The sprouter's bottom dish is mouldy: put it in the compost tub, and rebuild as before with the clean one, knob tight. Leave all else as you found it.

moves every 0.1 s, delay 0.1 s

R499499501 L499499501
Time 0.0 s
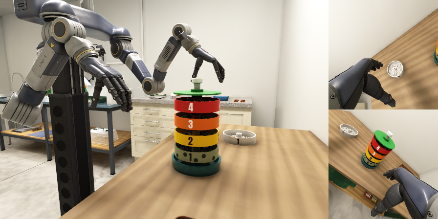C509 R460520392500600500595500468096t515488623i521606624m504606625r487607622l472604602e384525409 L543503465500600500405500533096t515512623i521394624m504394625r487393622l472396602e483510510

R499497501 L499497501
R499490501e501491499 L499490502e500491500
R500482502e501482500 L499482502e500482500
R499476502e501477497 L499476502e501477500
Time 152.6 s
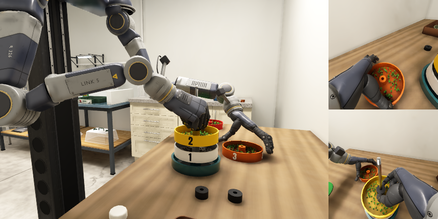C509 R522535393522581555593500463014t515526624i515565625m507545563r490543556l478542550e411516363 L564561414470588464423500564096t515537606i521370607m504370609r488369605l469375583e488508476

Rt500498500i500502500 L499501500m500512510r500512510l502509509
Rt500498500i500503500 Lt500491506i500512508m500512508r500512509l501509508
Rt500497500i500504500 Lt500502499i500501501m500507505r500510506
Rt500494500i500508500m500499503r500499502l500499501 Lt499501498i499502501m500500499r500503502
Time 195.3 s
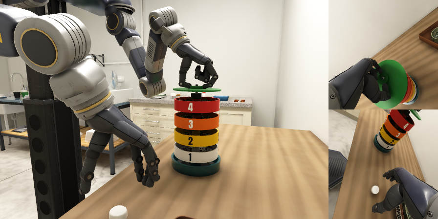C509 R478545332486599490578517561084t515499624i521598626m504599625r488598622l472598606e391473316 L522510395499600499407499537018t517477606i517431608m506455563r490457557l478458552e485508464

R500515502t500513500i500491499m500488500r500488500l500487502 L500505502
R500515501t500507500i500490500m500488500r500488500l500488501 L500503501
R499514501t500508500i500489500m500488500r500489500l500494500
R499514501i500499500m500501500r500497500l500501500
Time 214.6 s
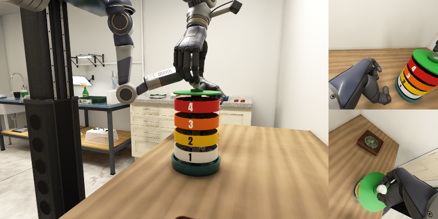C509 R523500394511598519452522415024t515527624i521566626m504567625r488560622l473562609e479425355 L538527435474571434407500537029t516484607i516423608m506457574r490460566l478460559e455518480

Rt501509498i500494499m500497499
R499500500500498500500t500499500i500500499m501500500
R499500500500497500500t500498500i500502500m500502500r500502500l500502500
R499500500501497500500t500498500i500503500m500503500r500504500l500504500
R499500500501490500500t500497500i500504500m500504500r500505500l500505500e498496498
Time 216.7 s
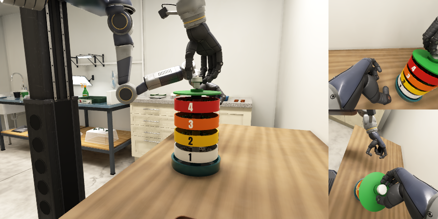C509 R522500395484597484567523571038t515520624i521574626m504573625r488574622l473575609e462432327 L538527434474571434407500537029t516484607i516423608m506457574r490460566l478460559e455518480

R497500500500448500500
R496500499500445500500e516519515
R497500499500443500500e519509520
R497500499500443499500
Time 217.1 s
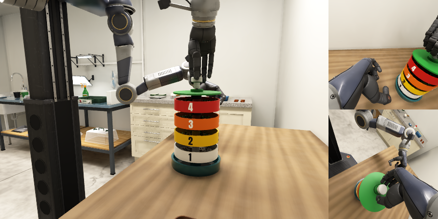C509 R521500394501597478495522597038t515520624i521574626m504573625r488574622l473575609e466443330 L538527434474571434407500537029t516484607i516423608m506457574r490460566l478460559e455518480

R498499499500443499500e522501527
R498499498499443500500 Le501497500
R499499498499443500500
R499500498500443500500
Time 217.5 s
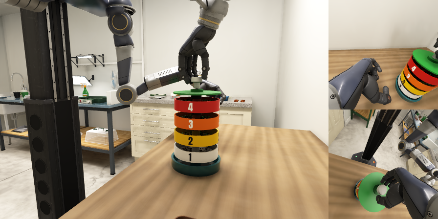C509 R522500394518597486422522559038t515520624i521574626m504573625r488574622l473575609e475444341 L538526434474571434407500537029t516484607i516423608m506457574r490460566l478460559e455519480

R499500498500452500500e510496519
R499499498500464500500
R499500498500479500500
R499500499500492499500
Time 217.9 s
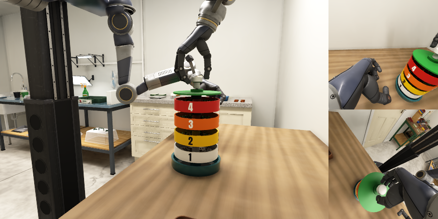C509 R522500394522598500402522500038t515520624i521574626m504573625r488574622l473575609e479442349 L538527435474571434407500537029t516484607i516423608m506457574r490460566l478460559e455518480

hold
hold
Rt500502500i500497500m500498500r500498500l500498500
Rt500505500i500494500m500495500r500495500l500495500
Ri500494500
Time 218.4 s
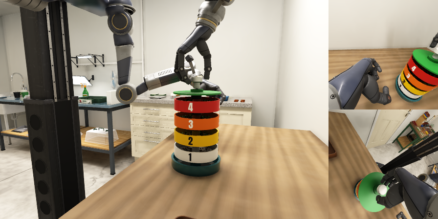C509 R522500394523597501403523496037t515521624i521573626m504573625r488574622l473575609e480442350 L538527434474571434407500537029t516484607i516423608m506457574r490460566l478460559e455518480

Rt500505500i500493500m500495500r500495500l500495500
Rt500504500i500498500m500495500r500495500l500495500
Rt500501500i500497499m500499500r500494500l500494500
Rt501512497i499491498m500497499r500494500l500495500
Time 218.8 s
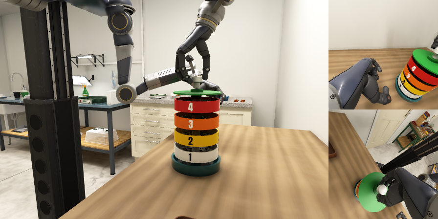C509 R522500394523597501403523496028t515525625i522568626m504568626r488567622l472569609e480442350 L538527434474571434407500537029t516484607i516423608m506457574r490460566l478460559e455518480

Rt502524492i499485495m501494497
Rt503530488i499482494m501491496
R499500501500509500500t503529489
R498499502500521500500i499482494m500490497r500499500l500498500e498501495
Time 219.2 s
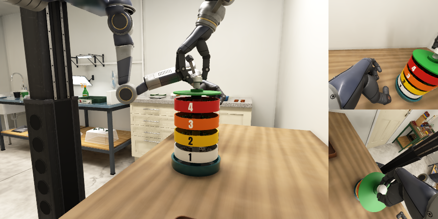C509 R522500394523597501403523496024t516528624i521566626m504568625r488561622l472564609e480442350 L538527434474571434407500537029t516484607i516423608m506457574r490460566l478460559e455518480

R498500502500535500500t502524491i499483495m500491497
R498500503500549499500t501519494i499486496m500492498e491505482
R498500503500556499500t501520494
R500500503500557500500t502524492i498484495m500492497e483503474
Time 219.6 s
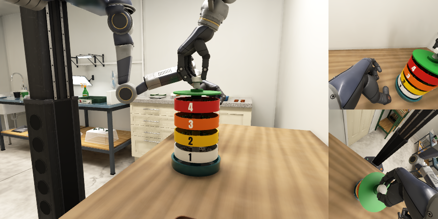C509 R522500394520597489414523545024t515528624i522566626m504568625r488561622l472562609e477444345 L538527434474571434407500537029t516484607i516423608m506457574r490460566l478460559e454518480

R501500503500557500500t503526491m500491497
R501500502500557499500t503525491i498485495m501492497e479498474
R502500502500558499500t503527490i498484495
R502500501500558499500t502523493i499485496e480489479
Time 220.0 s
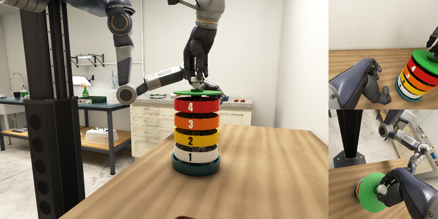C509 R521500395504597478479523595024t515528624i522566625m504567625r488561622l472562609e469444334 L538526434474571434407500537029t516484607i516423608m506457574r490460566l478460559e455518480

R502499501500555499500t503526491i499484495
R502500500500552500500t503528490i499483495m500491497e490479492
R502500500500550500500t503529489i498482494m500490497
R502500499500549500500e498471503
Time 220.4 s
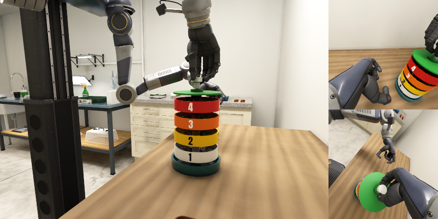C509 R522500395487597482557523579024t515528624i522566626m504567625r488561622l472562609e462437327 L538526434474571434407500537029t516484607i516423608m506457574r490460566l478460559e455518480

R502500499500549500500
R501500498500549500500
R501500498500550500500e511493513
R501500497500553501500
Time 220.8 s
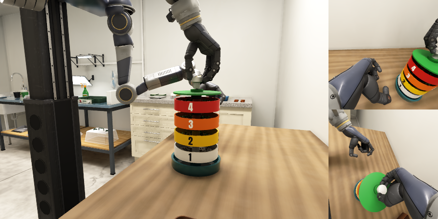C509 R522500395478598496595522520024t515528624i521566626m504567625r488561622l472562609e463426330 L538527435474571434407500537029t516484607i516423608m506457574r490460566l478460559e455518480

R500500497500556501500
R499500497499557500500e520495526
R498500497500558500500
R498500497500558501500e518503525
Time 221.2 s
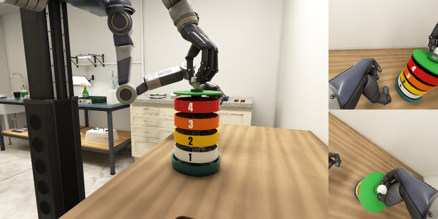C509 R523500395482598513579522443024t515528624i521566626m504567625r488561622l472562609e470425338 L538527434474571434407500537029t516484607i516423608m506457574r490460566l478460559e455518480

R497500497500557501500e516500526
R496500498500557500500e514502524
R496500498500557500500e512509519
R496500499500549500500e509510514
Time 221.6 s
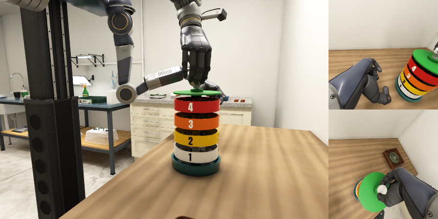C509 R523500394499598522506522403024t515528624i521566626m504567625r488561622l472562609e477425349 L538527435474571434407500537029t516484607i516423608m506457574r490460566l478460559e455518480

R496500500501536500500e505504509
R497500500501521500500e502499505
hold
hold
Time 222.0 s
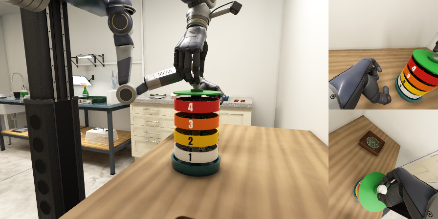C509 R523500394511598519452522415024t515528624i521566626m504567625r488561622l472562609e479427354 L538527434474571434407500537029t516484607i516423608m506457574r490460566l478460559e455518480

Rt504527490i500484495m500491497
R498500500501498500500t502512497i500493498m500496499
R498500500501497500500t500499500i499500500m500501500
R499500500500495500500t499498500i499502500m500502500r500502500l500502500
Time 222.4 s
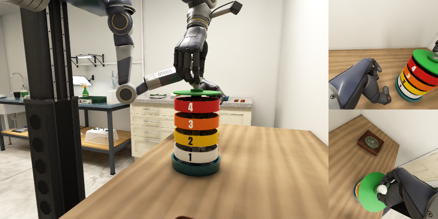C509 R523500394510598519453522415024t515527624i522566626m504567625r488561622l472562609e479427354 L538527434474571434407500537029t516484607i516423608m506457574r490460566l478460559e455518480

R499500500500486499500t499497500i499503500m500503500r500504500l500504500
R500500501500474499500t499497500i500504500m500504500r500505500l500505500
R501499501500460500500t500494500i500506500m500506500r500512500l500511500e493492490
R501499501500449500500t500495500m500503500l500510500
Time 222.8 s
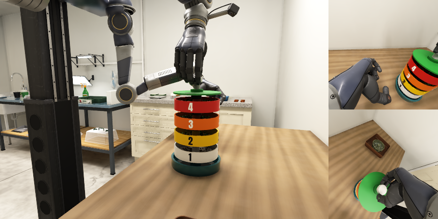C509 R523500394506597521473522406031t515524624i521570626m504570625r488564622l472566609e479426352 L538527434474571434407500537029t516484607i516423608m506457574r490460566l478460559e455518480

R500499501500445500500t500497500i500502500e488490482
R500499501501444500500
R500499501500444500500t500501500e484495477
R499500502500443500500
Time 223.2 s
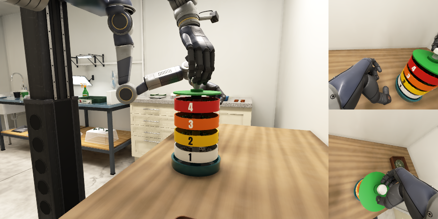C509 R523500395488597519550523416039t515519624i521574626m504574625r488574622l472575609e474423345 L538527435474571434407500537029t516484607i516423608m506457574r490460566l478460559e455518480

R498500502500443500500e481504473
R498499503501444500500
R498499502500447500500e484513477
R497500501500449499500e487514482
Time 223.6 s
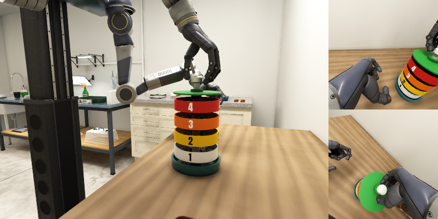C509 R522500395477597504596523484038t515520624i521573626m504573625r488574622l472575609e466424334 L538527434474571434407500537029t516484607i516423608m506457574r490460566l478460559e455518480

R497500501500451499500
R497499501500452500500
R497499501500452500500e499526494
R497500500500451500500e504530500
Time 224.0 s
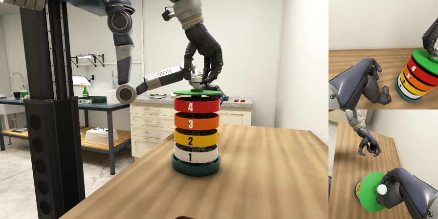C509 R522500395481597487581523554038t515521624i521573626m504573625r488574622l472575609e462432327 L538527434474571434407500537029t516484607i516423608m506457574r490460566l478460559e455518480

R497500500500450500500e508536506
R497500500500447500500
R497500499500445500500e516514517
R497500499500443499500
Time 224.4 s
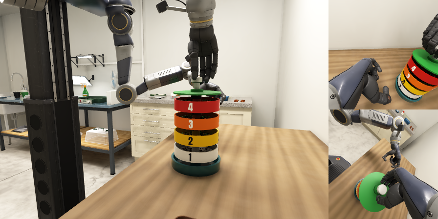C509 R522500395495597478520522595038t515521624i521573626m504573625r488574622l472575609e465446329 L538527434474571434407500537029t516484607i516423608m506457574r490460566l478460559e455518480

R497499499500442499500e520501524
R497500499500443500500e520492526
R499499498499443500500 Le503501501
R499499497499443499500e518491527
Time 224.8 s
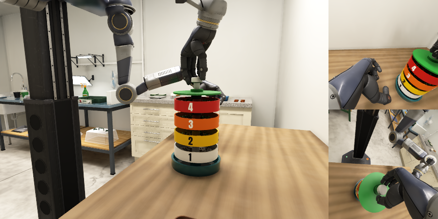C509 R521500394513598483440522577038t515521624i521573626m504573625r488574622l472575609e473446339 L538527434474571434407500537029t516484607i516423608m506457574r490460566l478460559e454518480

R499500498500445500500
R500499498500455500500
R499500499500468500500e506495512
R499500499500483500500
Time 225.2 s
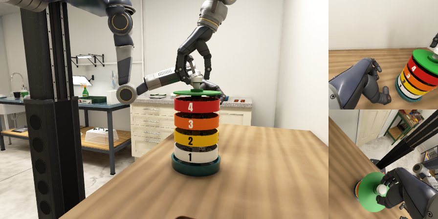C509 R522500394522598498403522511038t515521624i521573626m504573625r488574622l472575609e479443349 L538527435474571434407500537029t516484607i516423608m506457574r490460566l478460559e455518480

hold
hold
hold
Rt500505500i500493500m500495500r500495500l500495500
hold
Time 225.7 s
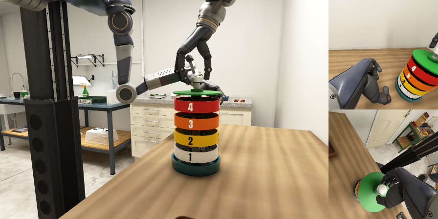C509 R522500394522598501402522496038t515521624i521573626m504573625r488574622l472575609e480442350 L538527434474571434407500537029t516484607i516423608m506457574r490460566l478460559e454518480

Ri500493499m500495500r500495500l500495500
Rt500504500i500498499m500495500r500495500l500495500
Rt500504500m500494500r500495500l500495500
Rt501500500i500498500m500499500r500494500l500494500
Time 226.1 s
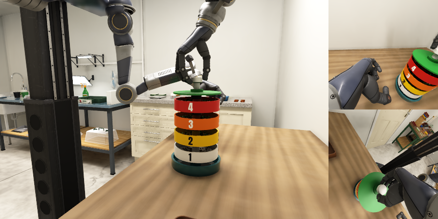C509 R522500394522598501402522496029t515525624i521568626m504568626r488568622l472570609e480442350 L538527434474571434407500537029t516484607i516423608m506457574r490460566l478460559e454518480

Rt501511497i500491498m501497498
Rt502522493i499485496m501494497
Rt503530489i499482494m501491496
Rt502521493i499486496m500493497
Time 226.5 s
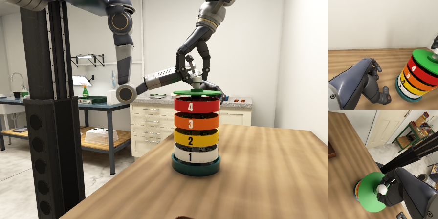C509 R522500394522598501402522496025t515528624i521567625m504568625r488562622l472564609e480442350 L538527434474571434407500537029t516484607i516423608m506457574r490460566l478460559e455518480

R498499500500506499500t501518495i500487497
R498499500500518499500
R498499501500533500500t502520494i499487496e495503489
R498499502500547500500t503519494m501493498
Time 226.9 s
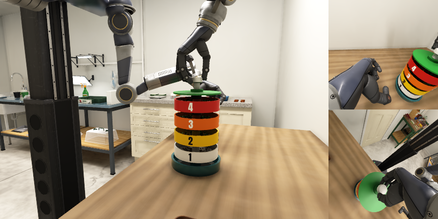C509 R522500394522598496404522515025t514528624i522567626m504568625r488562622l472564609e479443349 L538527435474571434407500537029t516484607i516423608m506457574r490460566l478460559e455518480

R499500502500555499500e488506478
R499499503500557499500
R500499502500557500500t503520493e483503475
R500499502500557500500t503519494
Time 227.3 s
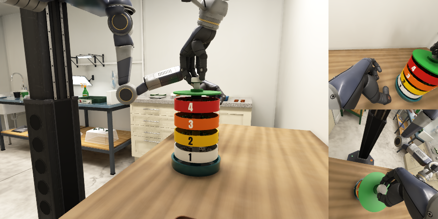C509 R522500394512597481446523581025t515528624i521567625m504568625r488562622l472564609e474445340 L538527434474571434407500537029t516484607i516423608m506457574r490460566l478460559e455518480

R501499501500557499500e479494475
R501499501500558499500t503520494
R501499501500556500500e484486484
R501499500500553500500t502523492i499485496
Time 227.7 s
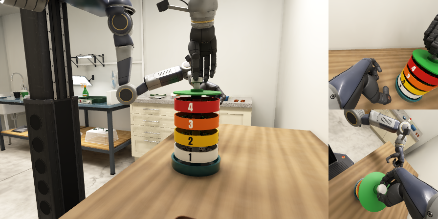C509 R522500395493597478528523593025t515528624i521567625m504568625r488562622l472564609e465443329 L538527434474571434407500537029t516484607i516423608m506457574r490460566l478460559e455519480

R501500500500550500500t502519494i499487497e493474496
R501499500500549500500t502518494
R501499499499549500500
R501500499500549500500i499487496
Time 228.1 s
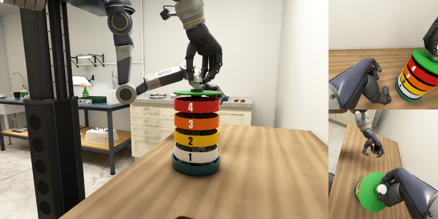C509 R522500395480597489585522548025t515528624i521567626m504568625r488562622l472564609e462433327 L538527434474571434407500537029t516484607i516423608m506457574r490460566l478460559e455518480

R500500499500550500500e511490513
R500499498500552501500
R500499498500555501500
R499500498500557500500
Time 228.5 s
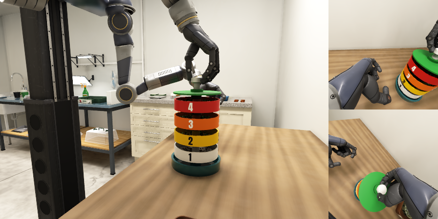C509 R523501395478597506594523475025t515527624i521566625m504567625r488562622l472564609e466427332 L538527434474571434407500537029t516484607i516423608m506457574r490460566l478460559e455518480

R498499498500558500500e520499527
R498499498500558500500t503523493i499487496
R498499498500557500500t503521493i499488496m500494498e517500527
R497499498500557500500e515500526
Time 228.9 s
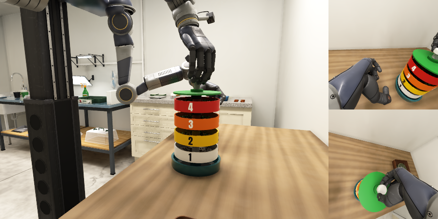C509 R523501395491597520541522412025t515527624i521566625m504567625r488562622l472564609e474427343 L538527434474571434407500537029t516484607i516423608m506457574r490460566l478460559e455518480

R497499499500558500500t504524492i499486496m500493498
R497499499501551500500t504527490i499485495m500492497e509510514
R497499499501539500500t504528490i499484495e505501510
R498499499501525500500t504524491i499485495e503494509
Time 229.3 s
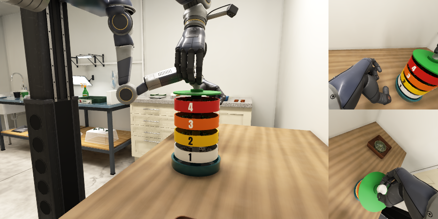C509 R523501394508597521465522409024t515528624i521567625m503567625r488562622l472564609e479429352 L538527435474571434407500537029t516484607i516423608m506457574r490460566l478460559e455518480

Rt504521493i499487496m501494498
R498499500500502500500t504520494
Rt503518494i499488497
hold
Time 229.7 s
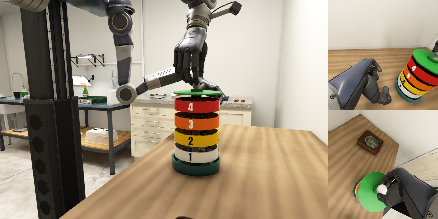C509 R523501394511598519451522415024t516528624i521567625m504567625r488562622l472564609e480427354 L538527435474571434407500537029t516484607i516423608m506457574r490460566l478460559e455518480

R499499499501499500500t501510498i500494499m500497499
R499499499501498500500t500500501i500499500m499500500
R499499500500497499500t500499500i500501500m500502500r500502500l500502500
R499500500500497499500t500498500i500503500m500503500r500503500l500503500
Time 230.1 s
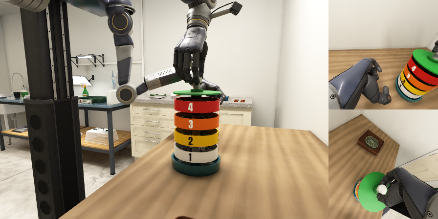C509 R523500394510598519453522415027t515526625i521568626m503568625r488562622l472564609e480427354 L538527435474571434407500537029t516484607i516423608m506457574r490460566l478460559e455518480

R499500500501492500500t500497499i500504500m501504500r500505500l500505500
R500500500500481500500t500494500i500506500m500506500r500510500l500510500
R500499500500467500500i500503500m500503500l500509500e496492495
R500499500500454500500t500497500m500501500
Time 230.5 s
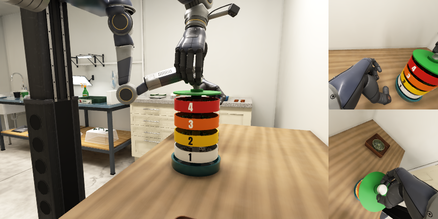C509 R523501394506597522473522406036t515522624i521573626m504573625r488570622l472571609e479427353 L538527434474571434407500537029t516484607i516423608m506457574r490460566l478460559e455518480

R500499501500446500500e489490484
R500499502500444500500
R500499502500444500500e485494477
R499500502501443500500
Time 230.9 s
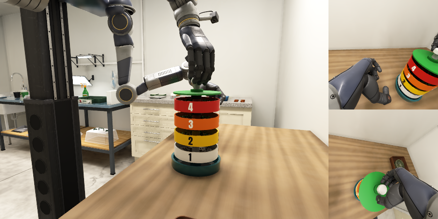C509 R523501395488597519550523416038t515520624i521573626m504573625r488574622l472575609e475423346 L538527435474571434407500537029t516484607i516423608m506457574r490460566l478460559e455518480

R498500502500443500500e481501473
R498500502500444500500
R498499502500445500500e483510476
R497499502501448500500
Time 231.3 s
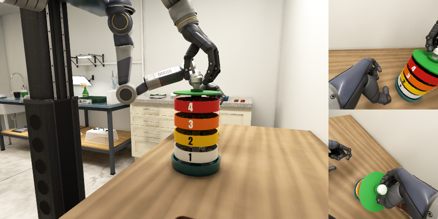C509 R522501395477597503596523484038t515520624i521573626m504573625r488574622l472575609e467423335 L538527434474571434407500537029t516484607i516423608m506457574r490460566l478460559e455518480

R497499502501450500500e489519483
R497500501500452499500
R498500500500452499500e497522493
R497500500500452500500
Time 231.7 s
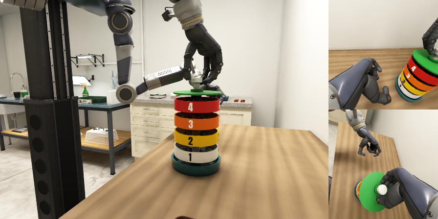C509 R522501395481597487581523554038t515520624i521573626m504573625r488574622l472575609e462431327 L538527434474571434407500537029t516484607i516423608m506457574r490460566l478460559e455518480

R497499501500451500500e507537502
R497499500500448500500
R496501499500445500500
R496500499500444499500e518510519
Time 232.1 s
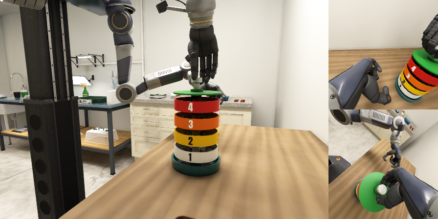C509 R521500395495597478520522595038t515520624i521573626m504573625r488574622l472575609e464444328 L538527434474571434407500537029t516484607i516423608m506457574r490460566l478460559e454517480

R497499499500443499500e520503523
R498499498499443499500e523495527
R498500498499443500500e521491528 Le503501500
R499499498500443500500
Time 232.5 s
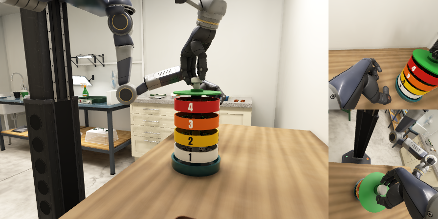C509 R521501394514597482440523577038t515520624i521573626m504573625r488574622l472575609e472446337 L538527434474571434407500537029t516484607i516423608m506457574r490460566l478460559e455518480

R499499498500443500500e516492526
R499500498500450500500
R500499499500461500500
R499500499500475500500
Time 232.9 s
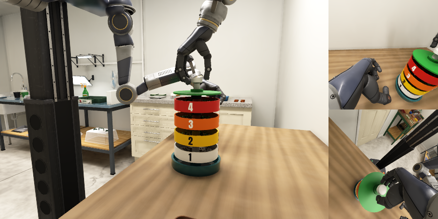C509 R522500394522598498403522511038t515520624i521573626m504573625r488574622l472575609e479443348 L538527435474571434407500537029t516484607i516423608m506457574r490460566l478460559e455518480

hold
hold
R499500499500500500500
hold
